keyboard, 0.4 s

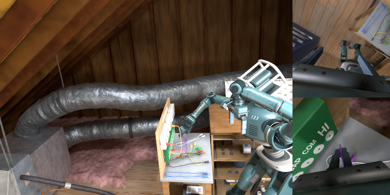R 180 978 1819, -36 82 44, 79 1 61, 12. L 399 590 1133, 0 100 0, -14 0 99, 110. Base. Camera 1038, -4 32 95, 99 11 0

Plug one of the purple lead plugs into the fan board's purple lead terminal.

R> d6 r2 s12 q3 x12
